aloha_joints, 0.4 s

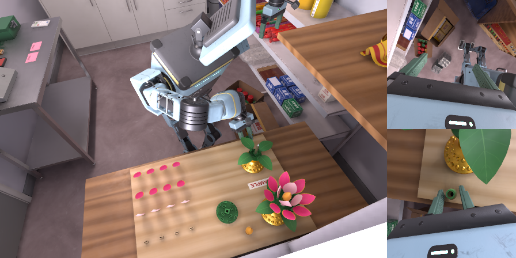R joints 142 6 -117 120 -111 74 125, 452 -14 36, 54 -7 -84, -13 -99 0, 36. L joints 64 129 10 124 148 -107 33, 213 362 341, 0 0 -100, 0 -100 0, 110. Torso joints 394. Base. Camera 737 -523 890, -49 34 -81, 65 76 -7
[1.113, 2.260, 0.178, 2.161, 2.580, -1.860, 0.577, 1.00, 2.471, 0.110, -2.043, 2.089, -1.931, 1.299, 2.180, 0.33, 0.394, 0.000, 0.000, 0.000]

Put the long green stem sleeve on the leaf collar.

[1.113, 2.260, 0.178, 2.161, 2.580, -1.860, 0.577, 1.00, 2.472, 0.111, -2.043, 2.089, -1.931, 1.299, 2.180, 0.19, 0.394, 0.000, 0.000, 0.000]
